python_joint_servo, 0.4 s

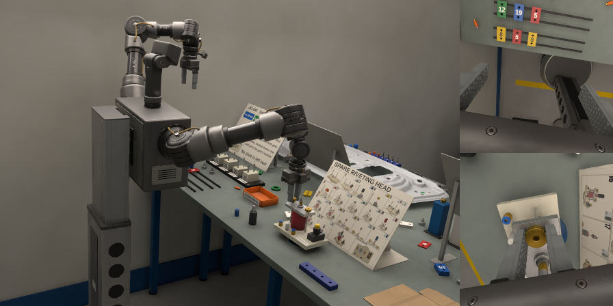R joints 117 33 -127 101 -65 18 -122, 538 -293 149, 0 0 -100, 99 11 0, 23. L joints -7 147 25 102 -84 57 123, 389 419 462, 0 0 -100, 0 -100 0, 110. Torso joints 748. Base. Camera -649 -1840 961, 47 82 -32, 88 -47 7
right.servo_j([2.040, 0.577, -2.220, 1.766, -1.130, 0.308, -2.126])
right.gripper.move(0.023)
left.servo_j([-0.126, 2.559, 0.435, 1.782, -1.458, 0.987, 2.144])
left.gripper.move(0.110)
torso.move(0.748)
base.move(0.000, 0.000, 0.000)

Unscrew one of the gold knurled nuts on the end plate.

right.servo_j([2.036, 0.577, -2.218, 1.765, -1.131, 0.306, -2.110])
right.gripper.move(0.035)
